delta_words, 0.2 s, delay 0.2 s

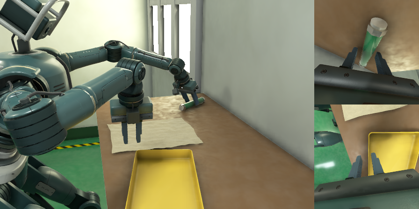R -80 357 781, -4 98 19, 98 0 20, 25. L 158 435 1366, 37 88 31, -71 5 71, 48. Base. Camera 1266, -1 31 95, 100 2 0

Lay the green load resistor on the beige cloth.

R right 0 L right 4 down 9 away 3 tipaway 0 B500500500
